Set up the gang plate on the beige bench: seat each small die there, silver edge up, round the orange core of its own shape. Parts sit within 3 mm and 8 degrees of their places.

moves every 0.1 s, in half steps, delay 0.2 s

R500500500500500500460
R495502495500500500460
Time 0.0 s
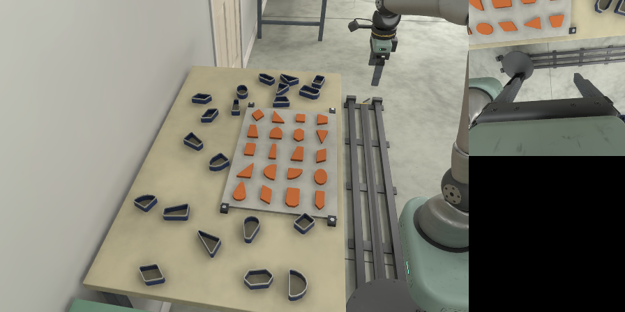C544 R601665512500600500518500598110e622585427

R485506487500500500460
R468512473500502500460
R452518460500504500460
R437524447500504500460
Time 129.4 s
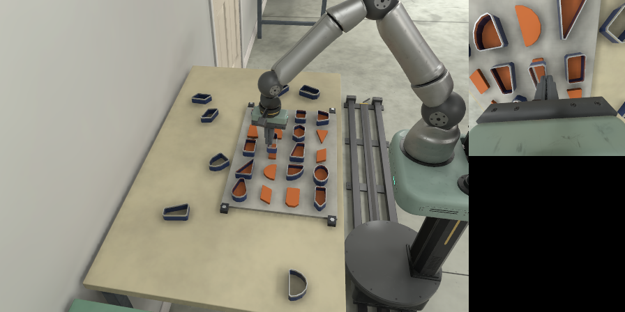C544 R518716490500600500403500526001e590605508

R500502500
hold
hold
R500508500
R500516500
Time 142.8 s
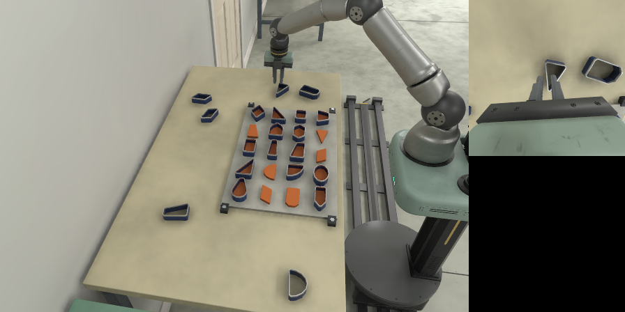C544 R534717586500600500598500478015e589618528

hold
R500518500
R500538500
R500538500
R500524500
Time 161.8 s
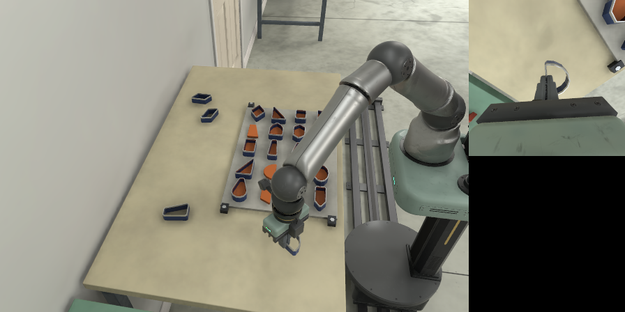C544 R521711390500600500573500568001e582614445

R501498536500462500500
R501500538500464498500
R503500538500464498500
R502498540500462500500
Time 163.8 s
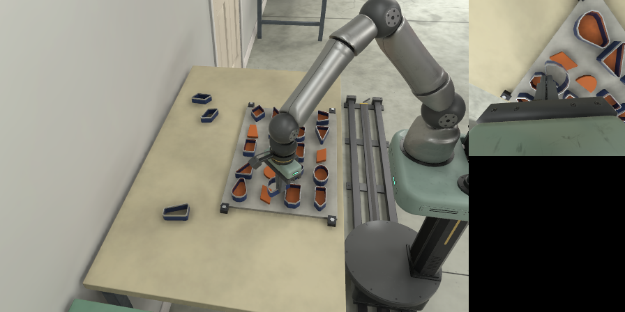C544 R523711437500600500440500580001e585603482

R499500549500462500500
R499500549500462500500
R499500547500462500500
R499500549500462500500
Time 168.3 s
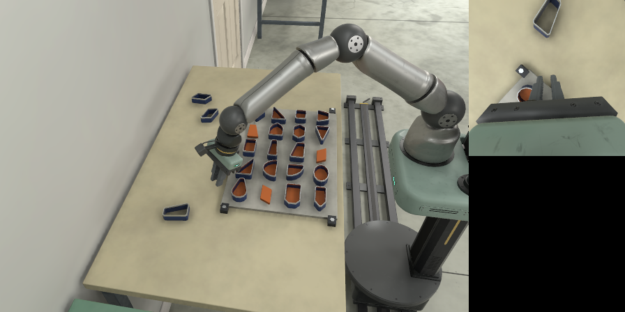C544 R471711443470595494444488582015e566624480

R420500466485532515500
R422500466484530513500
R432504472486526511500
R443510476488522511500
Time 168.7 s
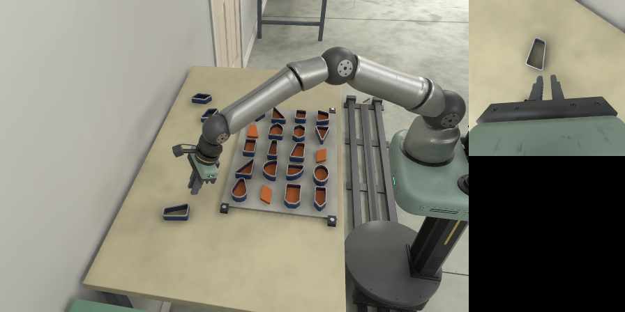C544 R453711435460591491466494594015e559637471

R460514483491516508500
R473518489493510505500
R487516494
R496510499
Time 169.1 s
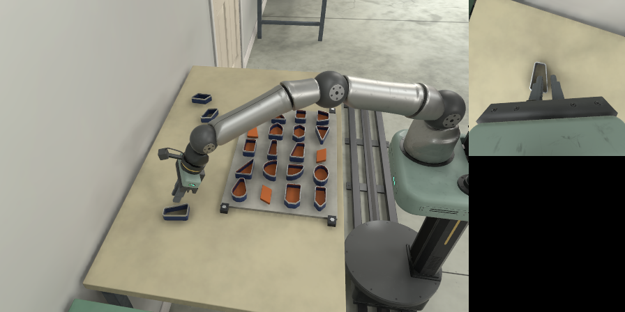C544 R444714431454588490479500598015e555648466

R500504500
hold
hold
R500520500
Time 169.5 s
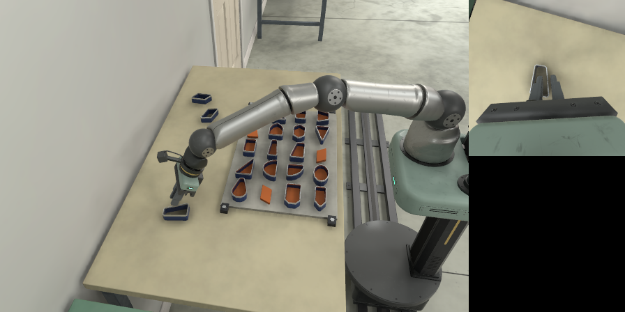C544 R443716431453588490479500598015e555649465

R500538500
R500540500
R500526500
R500512500
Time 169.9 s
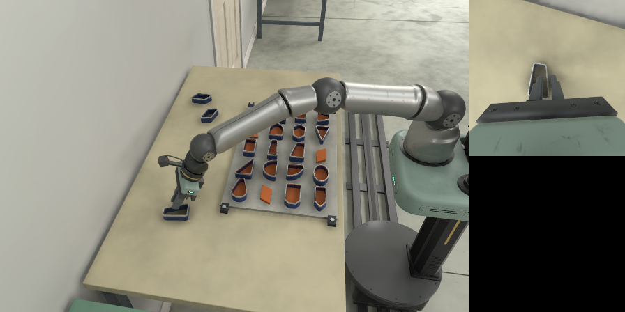C544 R443721431453588490479500598015e555651465

hold
hold
R500500500500500500485
hold
hold
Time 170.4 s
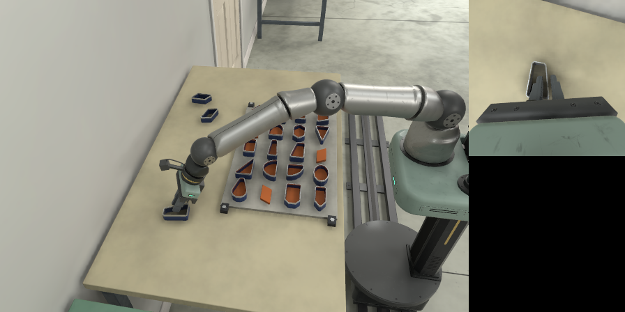C544 R443724431453588490479500598015e554652465

hold
R500490500
R500474500
R506458509500504500500
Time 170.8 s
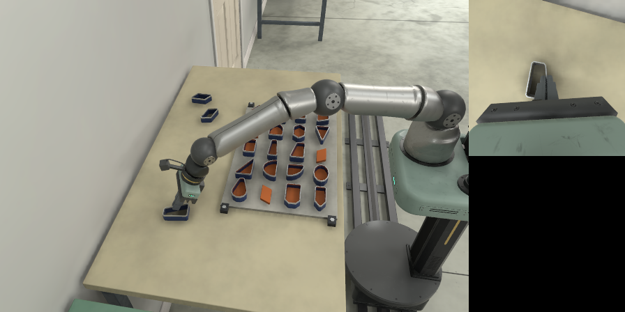C544 R443723431453588490479500598001e554652465

R516450521500510500500
R530452539500520500500e523426524
R541460555500530500500
R549476566500536500500
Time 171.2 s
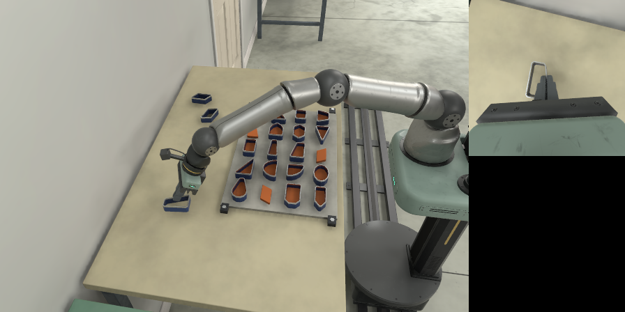C544 R445714434452588493485500599001e556645467

R552490569500538500500
R552498569500538498500
R552500567500536498500
R552500567500536500500
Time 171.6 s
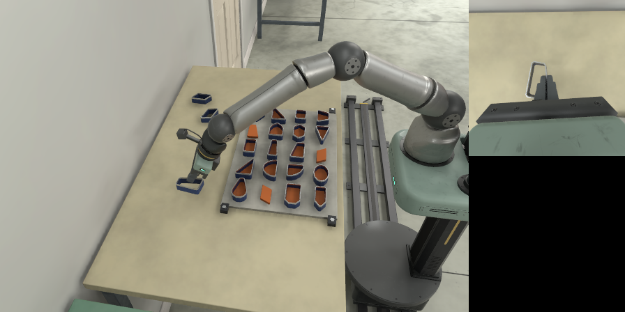C544 R456710449452588506512500599001e564628470

R552498567502538500500
R551498565502538498500
R551500565500538500500
R551500565500538500500
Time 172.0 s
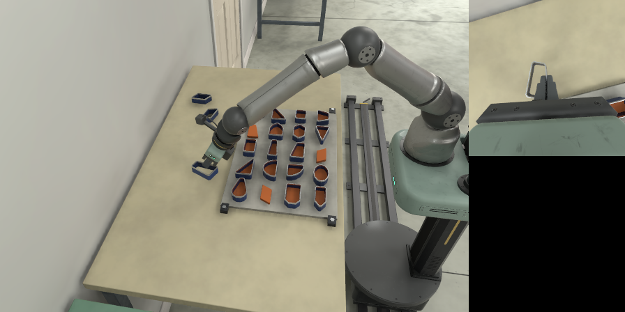C544 R469710466457588521543500590001e573616468

R551500565500536500500
R551500565500536500500e519480502
R551498565500538498500e515482505
R551498565500538498500e513486504
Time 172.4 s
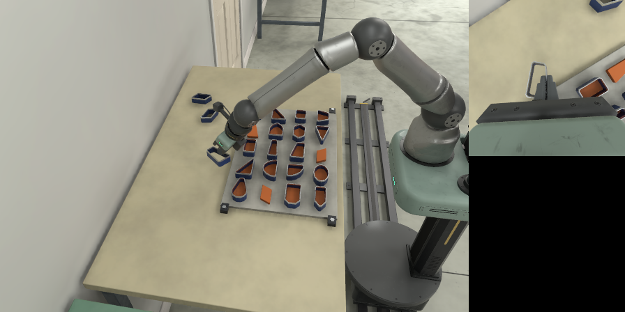C544 R479710479463588530564501577001e577611467

R551500564502538500500e513488502
R551500565502538500500
R549500564500536500500
R549500564500536500500
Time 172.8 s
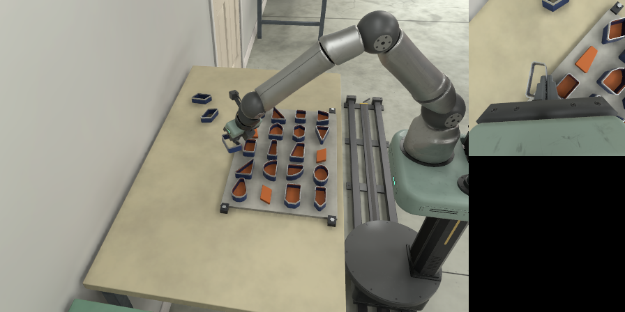C544 R492710495475588541586500552001e581607468

R549500564500538500500
R549504564500538500500
R549512564500538498500
R541518555500532500500
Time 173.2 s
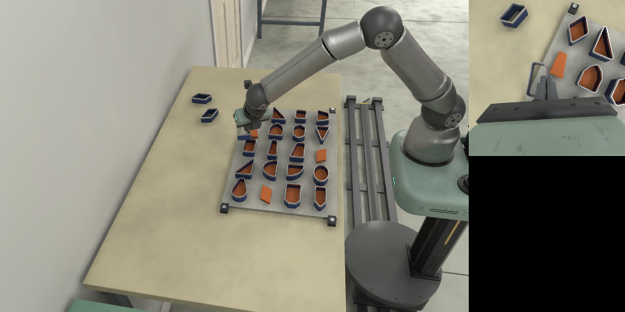C544 R501710508486588546596500529001e582606470

R530524537500522500500
R516522519500512500500
R506516509
R500508502
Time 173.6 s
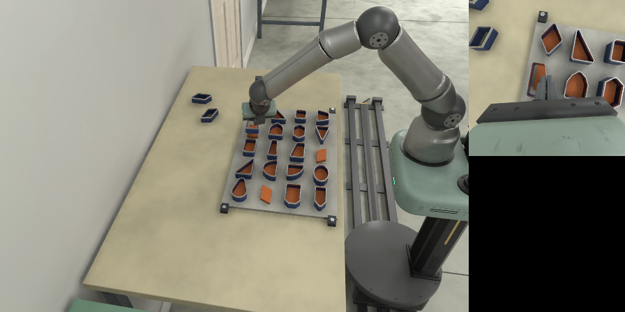C544 R509715518496588547600500508001e581607472

hold
hold
hold
R500508500
R500516500502500500500
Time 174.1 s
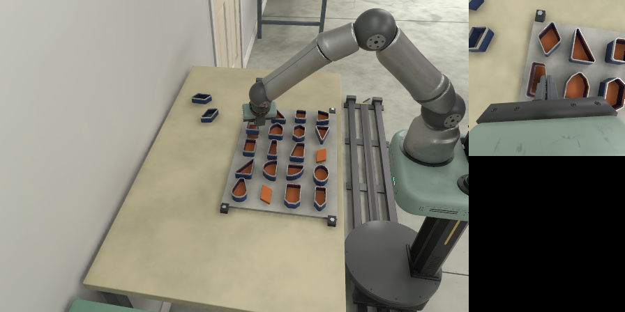C544 R510716519496588548600500507001e580608472

R500516500
R500514500
R500512500
R500512500
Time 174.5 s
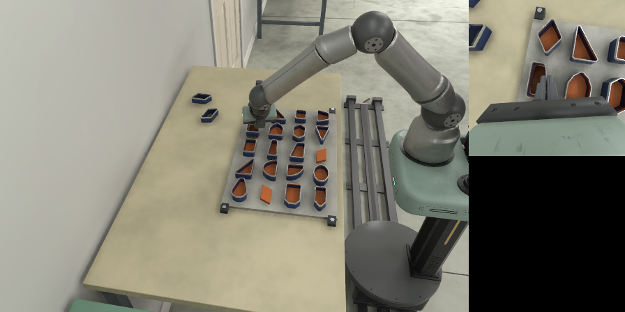C544 R510719519496587548600500508001e578610471

hold
hold
R500502500500500500514
hold
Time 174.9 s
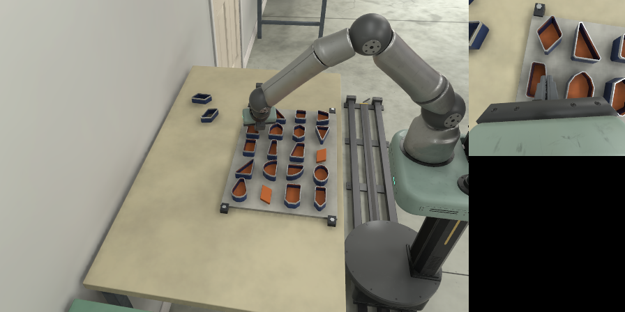C544 R510721519496588548600500508001e577610471

hold
hold
R500496500
R500478500
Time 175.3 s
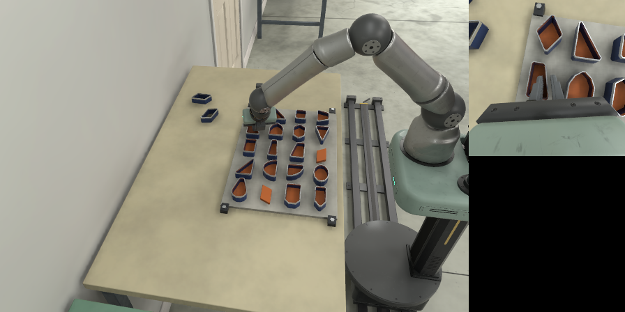C544 R510721519496588548600500508015e577610471

R498460500
R491456504496504503500
R480464512493506505500
R466480523487512509500
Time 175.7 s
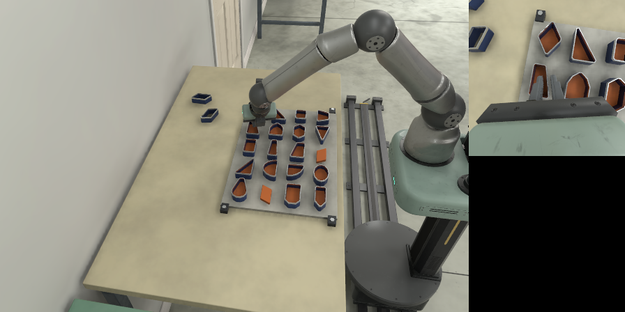C544 R509715519496588548600500507015e579608471

R451492530484516511500
R438500538480520514500
R431502542477524517500
R427502545475526517500
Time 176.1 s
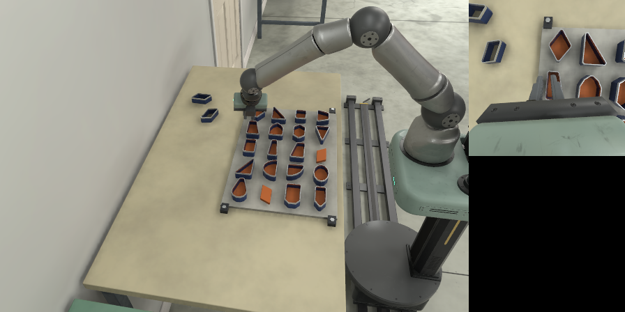C544 R500711524494592539600508497015e578609478

R427502543476524515500
R427500543476524515500
R429502542476524513500
R436506539478522510500
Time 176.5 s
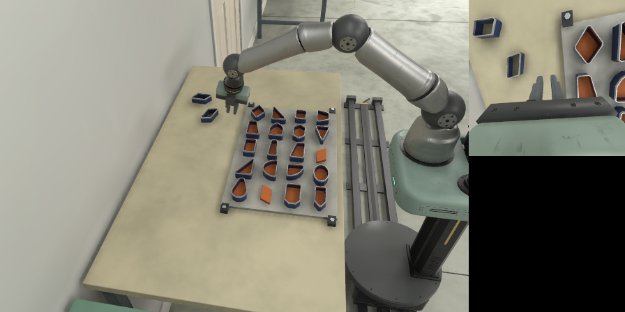C544 R484712534490597523595516475015e570619491

R447512531481518510500
R463514521489514506500
R476518515493508503500
R487516507496504503500
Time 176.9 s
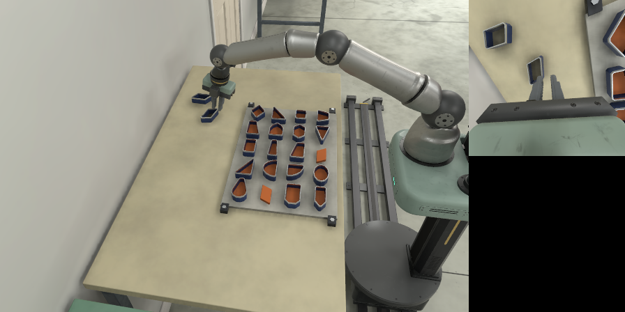C544 R471714542485598510588517457015e562638504

R496510503
R500504500
R500502500
hold
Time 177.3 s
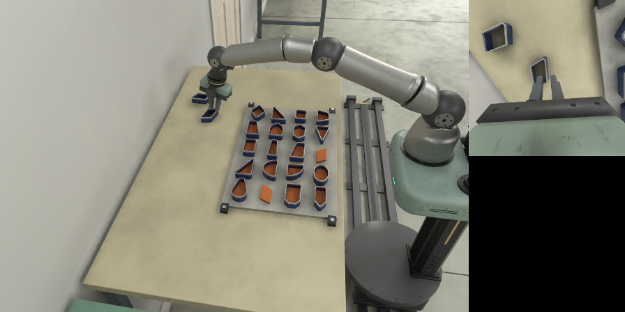C544 R469716542484598508587518455015e561642506

hold
R496522503
R493544503
R493544503
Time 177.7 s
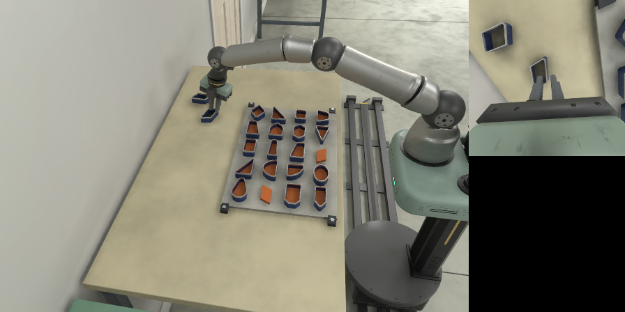C544 R469718543484598508587518455015e561643506

R494524503
R498512502
hold
hold
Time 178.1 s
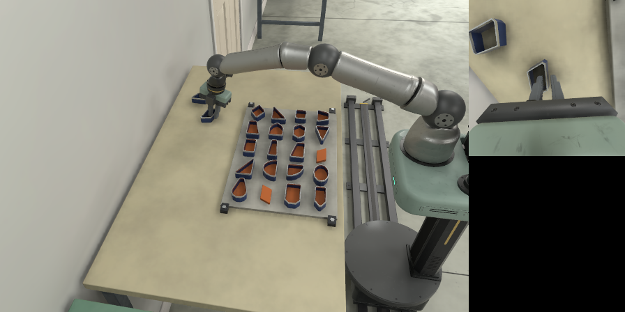C544 R468725543484598508587518455015e559648506

R500500500500500500485
hold
hold
hold
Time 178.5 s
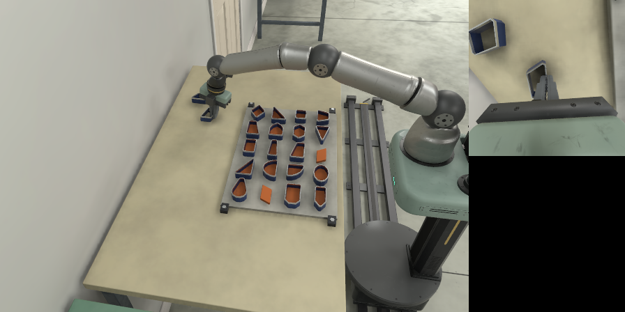C544 R468725543484598508587518455001e559648506

R500496500
R500482500
R502464500
R511452492500498500500
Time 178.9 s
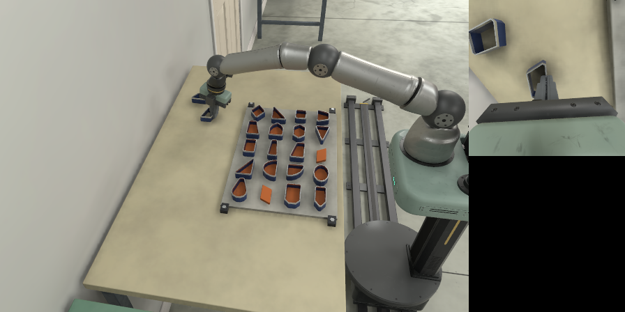C544 R468723543484598508587518455001e559647506

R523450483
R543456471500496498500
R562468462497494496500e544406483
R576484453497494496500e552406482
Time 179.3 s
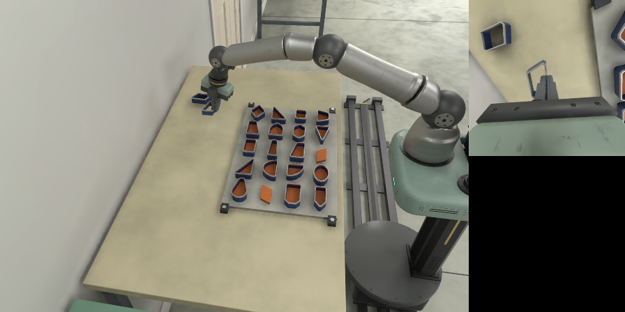C544 R473713540485598508588517456001e564634503

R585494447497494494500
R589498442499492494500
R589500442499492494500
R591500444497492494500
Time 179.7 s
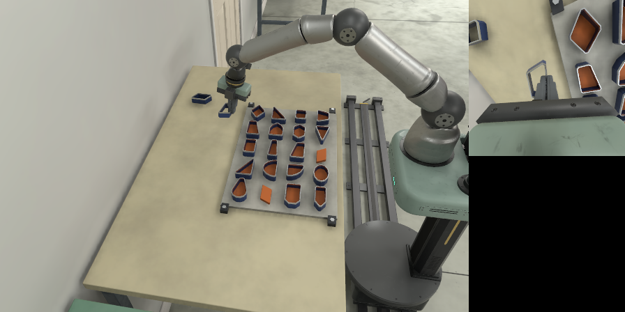C544 R491711528487599506591514461001e576615498

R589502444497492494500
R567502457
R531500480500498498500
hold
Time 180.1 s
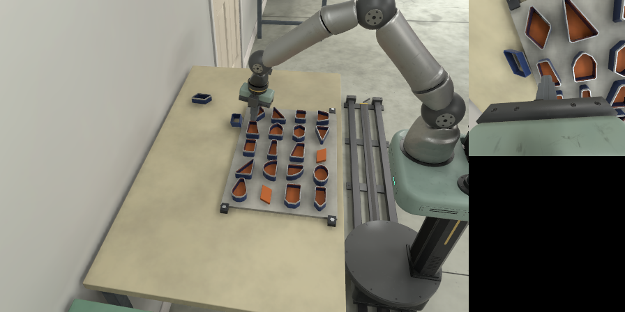C544 R508711518489599504593511466000e585604494

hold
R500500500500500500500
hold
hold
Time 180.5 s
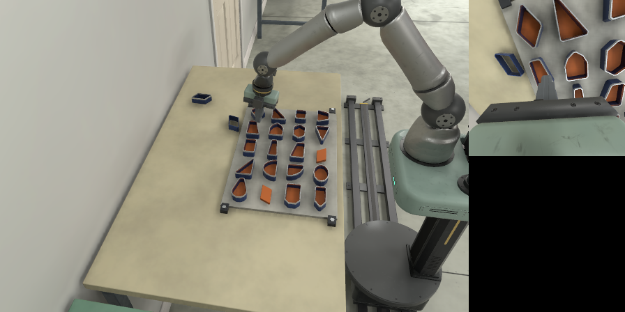C544 R510711517490599504593511466000e588602492

R494500503504498499515
R489500506508496498500
R480500510514492497500
R473498517520490496500
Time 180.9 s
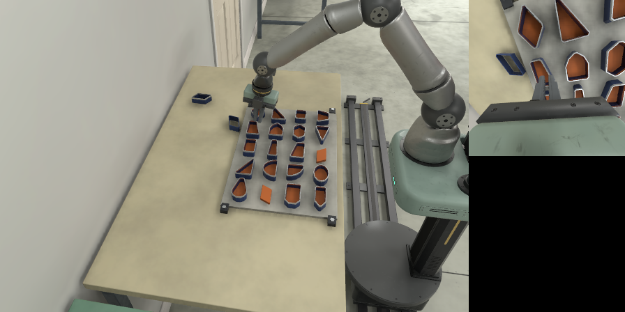C544 R509711517490599506594511467015e587602492

R465500519524486495500
R461500522527486495500
R460500524529486494500
R459500522531484492500
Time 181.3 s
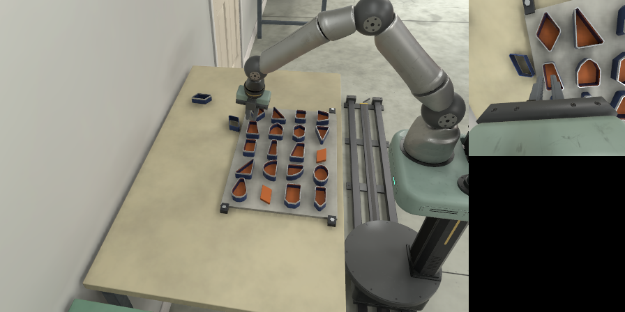C544 R502711522492597523597513479015e580607486

R460500524531484490500
R459500522531486490500
R461500522531486490500
R461502522531486490500
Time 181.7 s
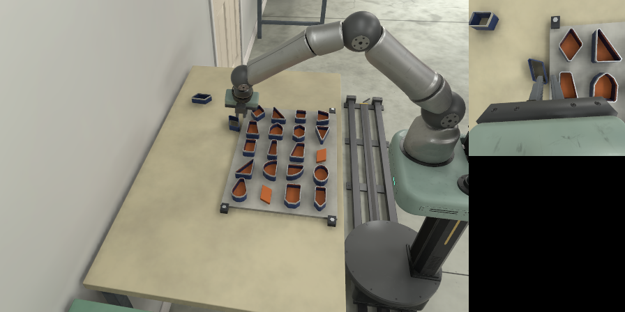C544 R493711527495590544599509493015e572615479

R465502521529488490500
R470502516525492493500
R480506512519494494500
R487512507511496496500
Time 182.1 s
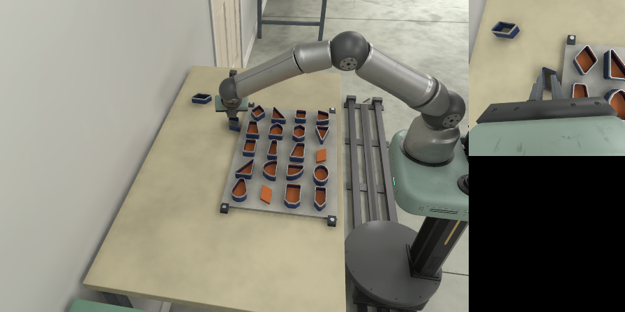C544 R485711531496579562600502503015e565625473

R494512503506498499500
R498508500
R500506500
hold
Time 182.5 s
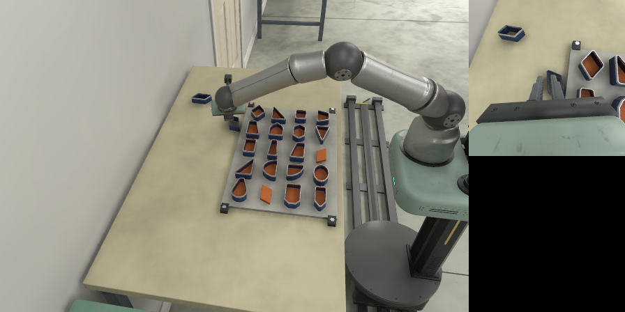C544 R483713532496575566600500505015e563629472

hold
hold
R500526500
R500550500500500498500
R500548500
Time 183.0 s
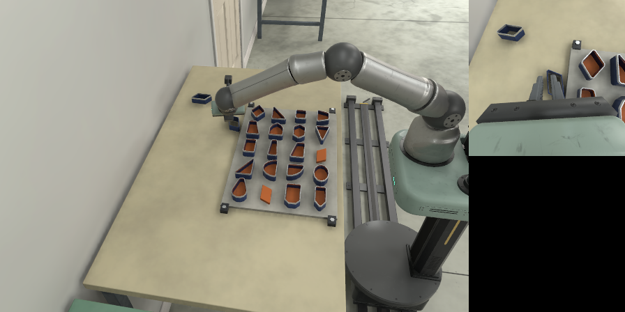C544 R483714532496575566600500505015e563629472

R500528500
R502512500
hold
R500500500
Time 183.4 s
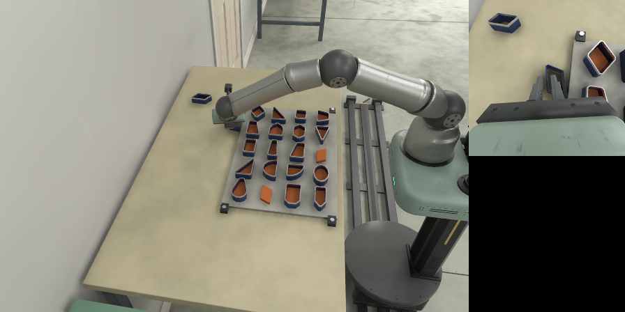C544 R483723532497575566600499505015e560634471

R498500500500500500485
hold
hold
hold
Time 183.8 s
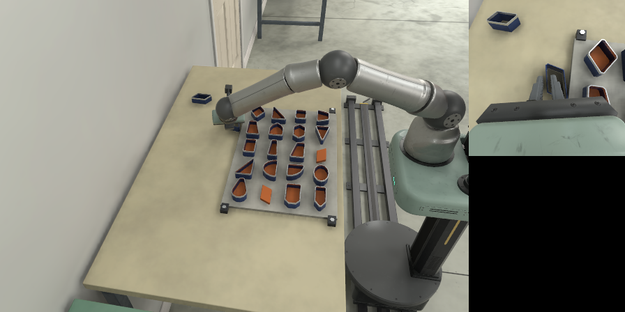C544 R483723532497575566600500505006e560634471

R502496500
R502480500
R500460500
R498452500
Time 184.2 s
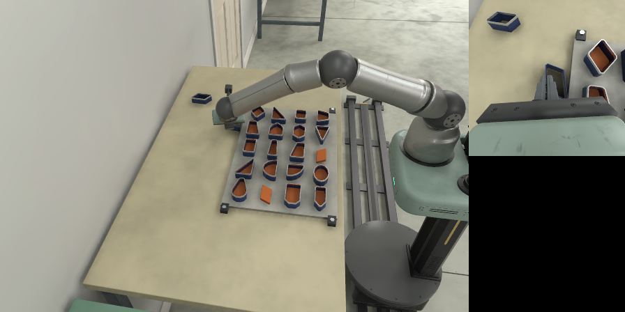C544 R483721532497575566600499505001e561633471

R500452500
R498460498496500501500
R497468496490500502500
R495480495482498503500
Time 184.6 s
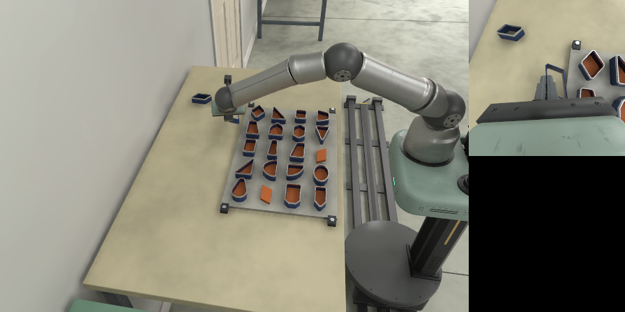C544 R483712532497576565600500505001e563629472

R490488492474496505500
R488492488469496508500
R485490487465496509500
R485490487463496509500
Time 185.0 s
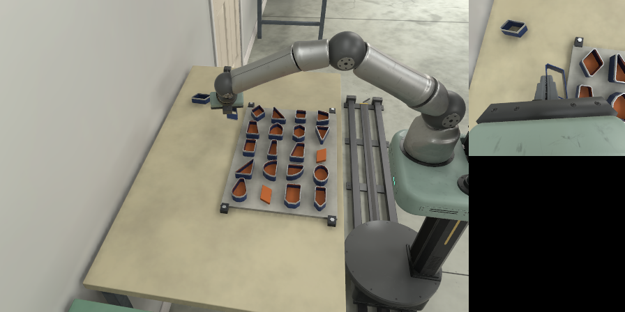C544 R481708530492586550600505507001e567623480

R486492489463494509500
R487494486463494509500
R485494485463496509500
R485494487463496509500
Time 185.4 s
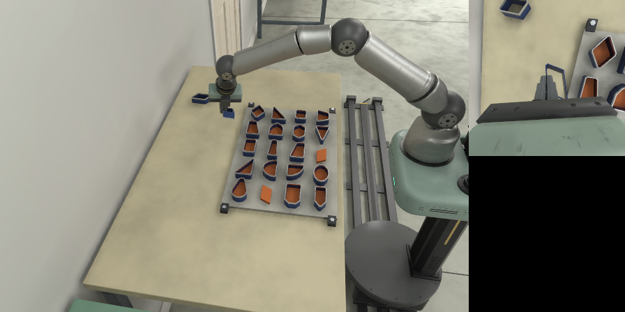C544 R478707527485595527599513508001e569621489

R487496486463496509500
R487496486463494511500e512510561
R485498485465494511500e510516561
R485500487465496511500e507522556
